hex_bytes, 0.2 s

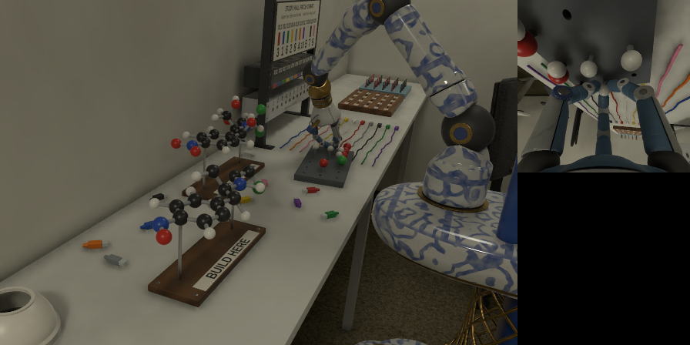R 265 482 1533, 34 90 27, -43 -11 89, 12, tips 0 -14 146, 13 7 146, -12 7 146. Base. Camera 1306, 3 36 93, 100 -7 0

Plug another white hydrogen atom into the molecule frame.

7F38027E7800800800FF6800800800800800800800800800800800800
